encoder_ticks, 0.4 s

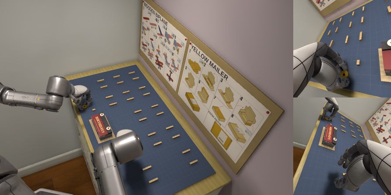R joints 32 65 -68 130 39 -42 20, 461 -173 106, 1 0 -100, 50 86 0, 35, tips 14 25 134, 25 76 135, 7 77 135, -11 44 71. L joints 1 24 -44 117 -18 -89 73, 464 200 26, 0 0 -100, -90 -43 0, 18, tips 15 -32 135, 26 -67 136, 7 -66 136, -10 -43 71. Torso joints 898. Base. Camera 223 -576 868, 45 55 -70, 81 -58 7
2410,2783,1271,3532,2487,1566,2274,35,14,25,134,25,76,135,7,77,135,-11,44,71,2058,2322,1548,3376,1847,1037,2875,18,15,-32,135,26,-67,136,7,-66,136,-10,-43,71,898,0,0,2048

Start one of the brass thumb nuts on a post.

2410,2783,1271,3532,2487,1566,2274,35,14,25,134,25,76,135,7,77,135,-11,44,72,2060,2323,1549,3383,1851,1032,2868,2,17,-47,130,25,-61,133,7,-60,132,-10,-43,68,898,0,0,2048
